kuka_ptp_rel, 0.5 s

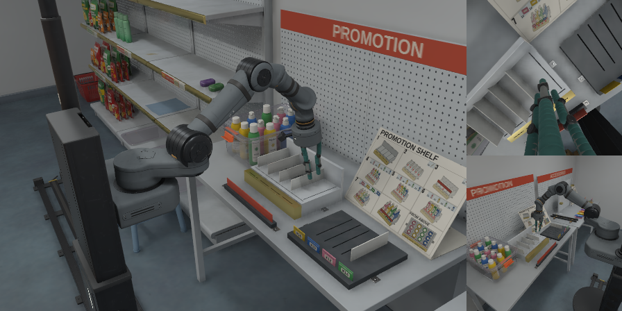R joints 32 -37 50 81 -13 44 -5, 684 -38 124, 17 0 -98, 0 -100 0, 30. Torso joints 811. Base. Camera -263 -1160 944, 43 78 -45, 86 -51 -5

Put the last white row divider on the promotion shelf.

PTP_REL {A1 8.46, A2 3.98, A3 -0.65, A4 1.34, A5 3.59, A6 -0.72, A7 -14.73}
